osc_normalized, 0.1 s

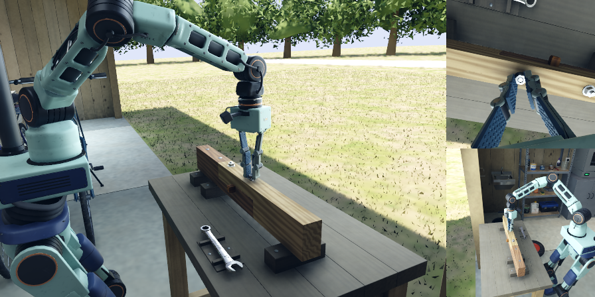R 503 -264 158, 0 0 -100, -39 92 0, 16. Base. Camera 25 -1009 492, 44 85 -29, 88 -48 -4

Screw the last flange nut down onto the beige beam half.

[0.000, 0.000, 0.000, 0.002, 0.006, -0.341, 1.00, 0.000, 0.000, 0.000]
